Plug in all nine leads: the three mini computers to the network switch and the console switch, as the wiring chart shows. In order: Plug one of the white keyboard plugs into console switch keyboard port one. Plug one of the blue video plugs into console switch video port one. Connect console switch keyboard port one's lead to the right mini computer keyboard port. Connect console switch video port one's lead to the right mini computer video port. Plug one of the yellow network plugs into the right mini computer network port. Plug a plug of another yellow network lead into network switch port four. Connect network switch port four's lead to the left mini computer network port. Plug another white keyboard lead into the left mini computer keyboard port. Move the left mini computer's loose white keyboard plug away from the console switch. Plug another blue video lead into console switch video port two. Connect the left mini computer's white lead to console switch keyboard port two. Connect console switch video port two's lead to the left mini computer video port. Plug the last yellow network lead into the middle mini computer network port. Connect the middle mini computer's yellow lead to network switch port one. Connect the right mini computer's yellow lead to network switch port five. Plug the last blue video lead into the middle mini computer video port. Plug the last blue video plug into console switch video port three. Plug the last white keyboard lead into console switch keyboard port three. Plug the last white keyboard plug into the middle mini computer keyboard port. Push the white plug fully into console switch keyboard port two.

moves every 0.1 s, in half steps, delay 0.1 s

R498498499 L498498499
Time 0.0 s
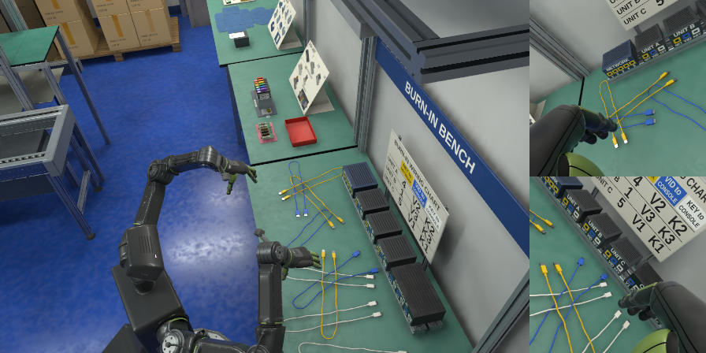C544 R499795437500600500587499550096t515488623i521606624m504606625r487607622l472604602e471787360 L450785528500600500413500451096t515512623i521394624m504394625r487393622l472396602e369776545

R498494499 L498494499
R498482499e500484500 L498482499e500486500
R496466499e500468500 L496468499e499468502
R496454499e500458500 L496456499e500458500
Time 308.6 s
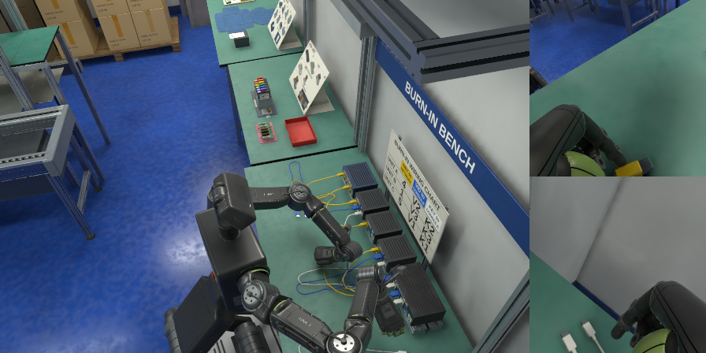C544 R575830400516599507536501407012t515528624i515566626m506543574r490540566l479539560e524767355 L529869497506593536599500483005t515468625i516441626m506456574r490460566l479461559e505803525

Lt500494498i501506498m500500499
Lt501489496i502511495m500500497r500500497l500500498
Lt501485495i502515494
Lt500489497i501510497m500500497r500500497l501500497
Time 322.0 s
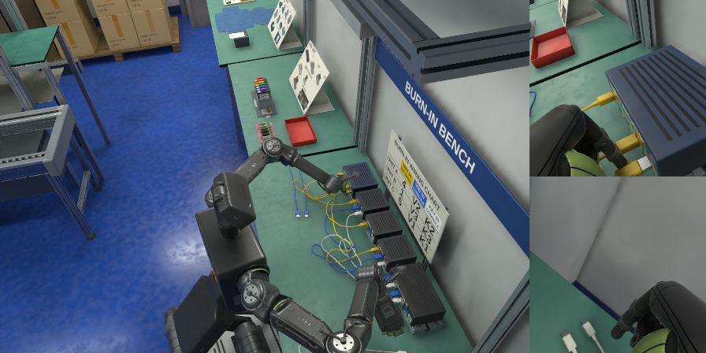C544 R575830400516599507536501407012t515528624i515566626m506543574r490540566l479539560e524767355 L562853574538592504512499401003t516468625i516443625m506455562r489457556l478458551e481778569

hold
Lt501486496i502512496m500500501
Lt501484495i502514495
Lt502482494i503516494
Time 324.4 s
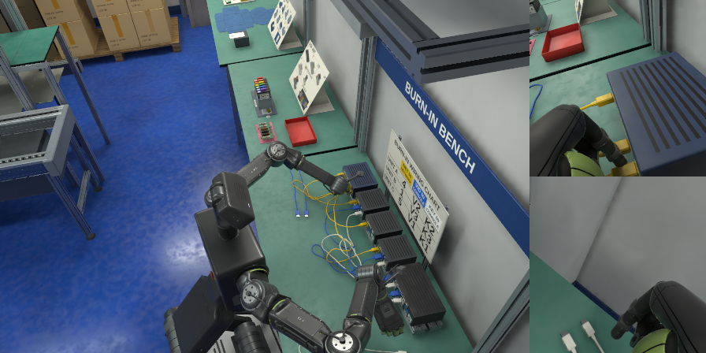C544 R575830400516598507536500407012t515528624i515566626m506543574r490540566l479539560e524767355 L566853574540591509523499403001t511464623i516442626m507455563r489457556l478458551e486780565

R492500517500510500500t500496501i500505500 L506500499498508500500t505477491i505525489
R482504539500522498500 L504500501498516502500t502492497i502509497
R469506571498540498500t500496500 L501500504499518504500t500501500i500499500
R456508597499556496500 L499500504499516504500t500503500i500497500
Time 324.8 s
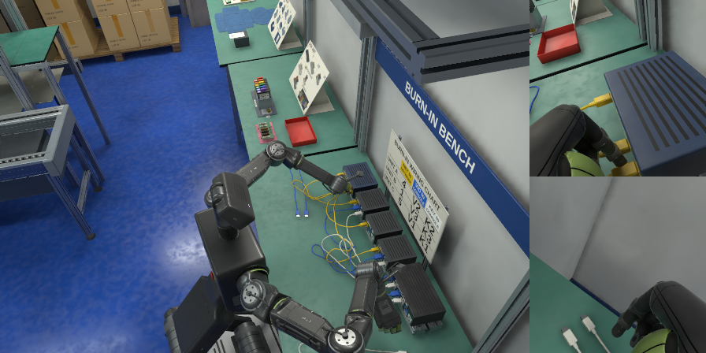C544 R573830404517598506528501404016t515525625i515569626m506543574r490540566l479539560e527766359 L566853574540591506518499402001t512465624i516442626m507455563r489457556l478458551e485779566

R448510614499564496500e563484631 L497500505500510502500t499505500i499496500
R443510619501568496500e550482645 L493496505500506500500t501505500i499495499m500502503r500502504l501502502
R443510619499570496500e534484646 L491488502t503504500i499493499m500501504r500501504l501503503
R443510619499570496500e523500637 L487476502t503501501m500501508r500502507l501502506
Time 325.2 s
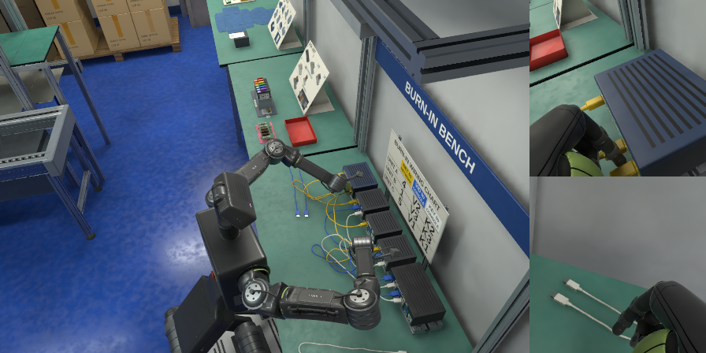C544 R563833427520598496483500402019t515523624i515570626m506543574r490540566l479539560e541762386 L566853574539592503510499401007t511470624i516440625m507455564r490458556l478459551e483778568

R443512621499570496500 L472456498499496504500i499494501
R445512621499570496500 L452440496499494506500m500500503r500500504l500500503
R447512620499570496500 L420442502498490508500t501499500i500502500m500500502r500500502l500500502e452454527
R447512620499570496500 L391454514498486512500m500500502r500500502l500500502
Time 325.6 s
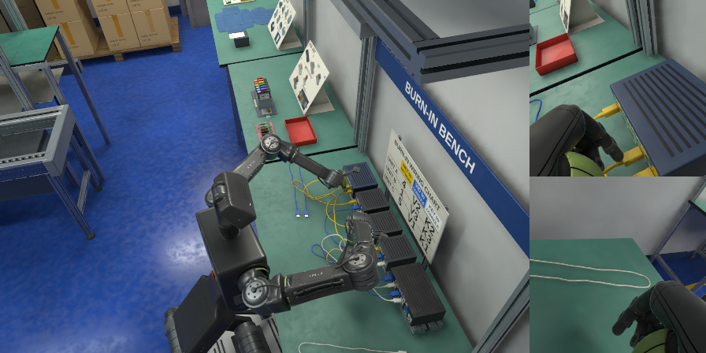C544 R552836453519597484436499423019t515523624i515570626m506543574r490540566l479539560e544764414 L560845575537593503512499401011t514471625i515433625m507457571r490459563l479461557e478773571

R447512618498568498500 L379464522497484514500
R447512618498570498500 L376470528497484514500m499500502r500500502
R451512612498568498500 L378472528497484514500
R454512605500562498500e482542560 L376470526497484514500l501500501
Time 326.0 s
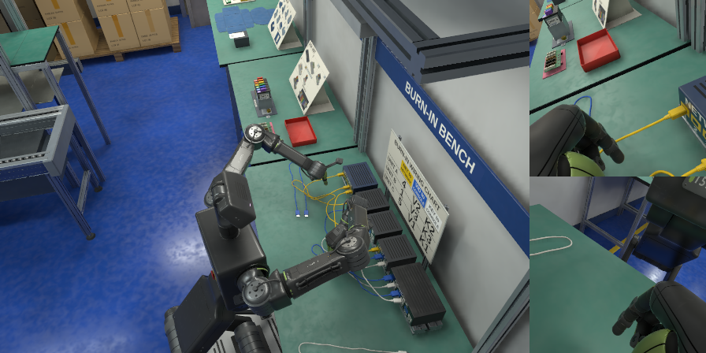C544 R538839481508596472404499472019t515523624i515570626m506543574r490540566l479539560e541774438 L532836581527596506524499403009t515470624i515435625m506457573r490459566l478461559e456766582

R468508577500546498500e488544538 L381470525497484514500
R480504549500532500500e493540523 L389474524498486512500
R492502521502516500500 L417480516498490510500
L445488509498492508500
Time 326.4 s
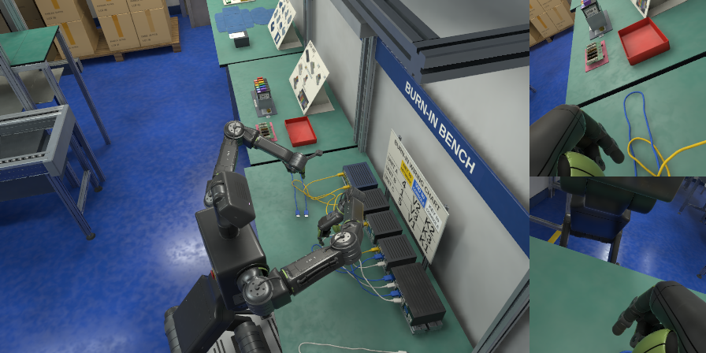C544 R532841497499595470400499502019t515523624i515570626m506543574r490540566l479539560e539781444 L507831587519598506534499406009t515470624i515435625m506457574r490459566l479461560e437767587

L475492503
L492496500
hold
R498498498
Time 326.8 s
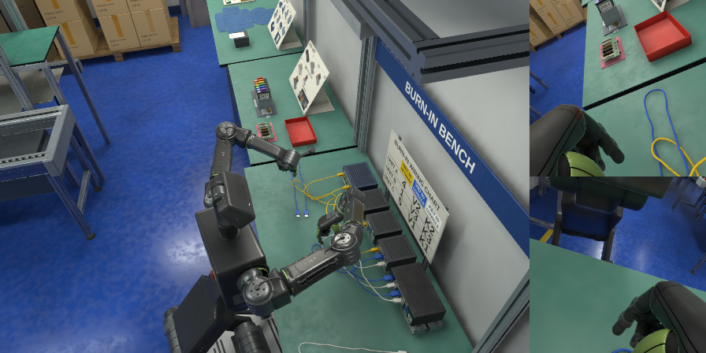C544 R532841497499596470400499503019t515523624i515570626m506543574r490540566l479539560e539781444 L503830588517598506536499407009t515470624i515435625m506457574r490459566l479461560e434768587

L498498498
B501505500
B502513500
B503522500
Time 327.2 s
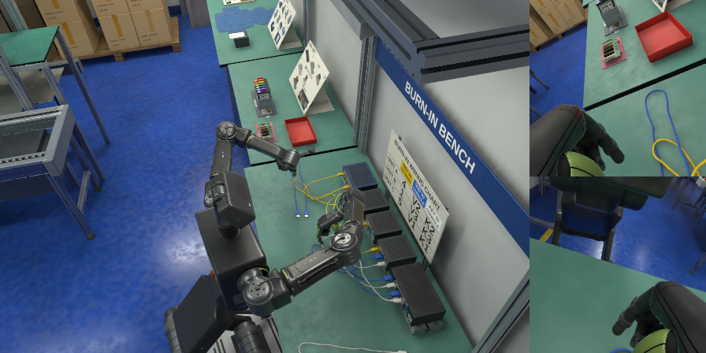C544 R532841497499596471400499503019t515523624i515570626m506543574r490540566l479539560e539781445 L502829589516598506537500407009t515470624i515435625m506457574r490459566l479461560e434768588

B505531501
B506539501
B507545501
B508550501
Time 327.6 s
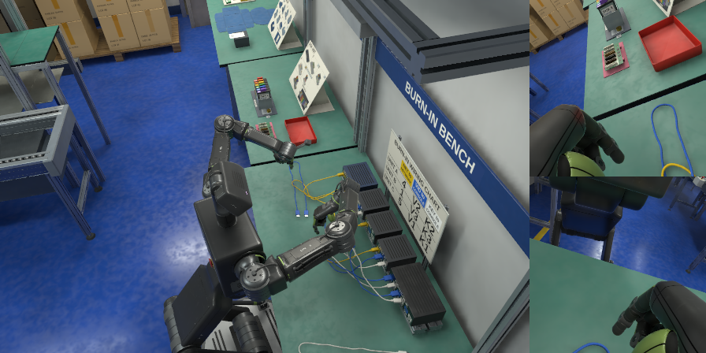C544 R528841515499596471400499502019t515523624i515570626m506543574r490540566l479539560e535781463 L498830606516598506537500407009t515470624i515435625m506457574r490459566l479461560e430768605

B509553501
R498498498 B509555501
B509557501
B509555501
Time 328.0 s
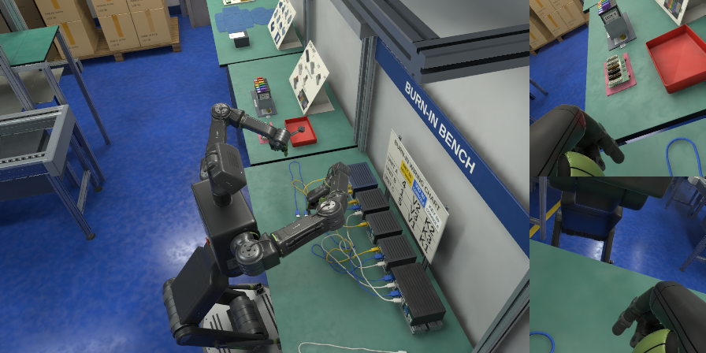C544 R523841540499596471400499502019t515523624i515570626m506543574r490540566l479539560e530781487 L493830631516598506537500407009t515470624i515435625m506457574r490459566l479461560e425768629

B509553501
B508548501
B507543501
B506537500
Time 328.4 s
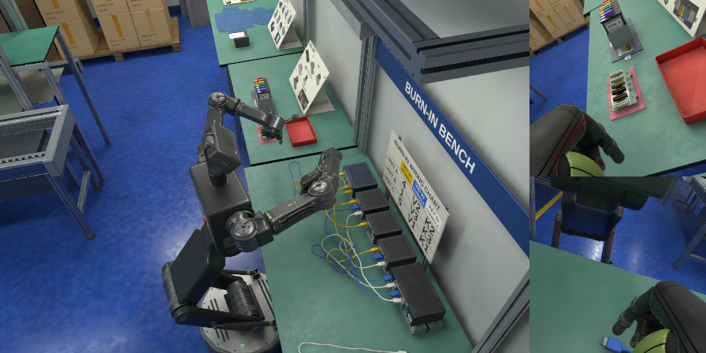C544 R518841561499596470400499502019t515523624i515570626m506543574r490540566l479539560e526781508 L488830652516598506537499407009t515470624i515435625m506457574r490459566l479461560e420768650

B504529500
Li501501500 B503520500
B502511501
hold
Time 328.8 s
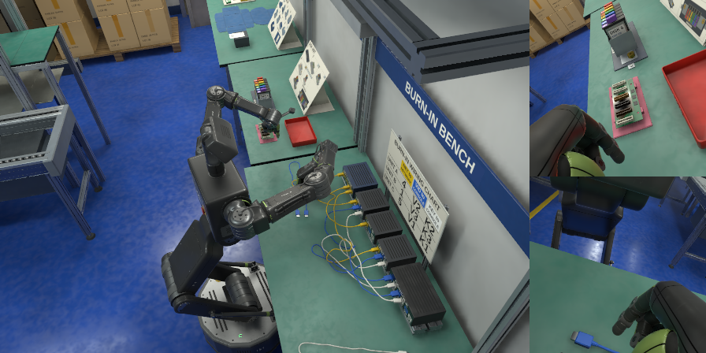C544 R516841571499596470400500502019t515523624i515570626m506543574r490540566l479539560e524781517 L485830662516598506537499407009t515470624i516436625m506457574r490459566l479461560e418767660

Li499501500
hold
Li499500500
hold
